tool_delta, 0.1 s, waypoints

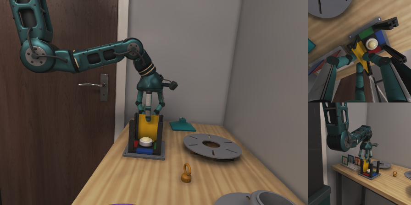R -7 169 609, 2 100 0, -89 2 -45, 19, tips 0 -18 153, 15 9 153, -15 9 152. Base. Camera 275, 1 19 98, 100 -7 0

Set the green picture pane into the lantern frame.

R500500499500500500502t500499500i502501500m498501500 B500500500
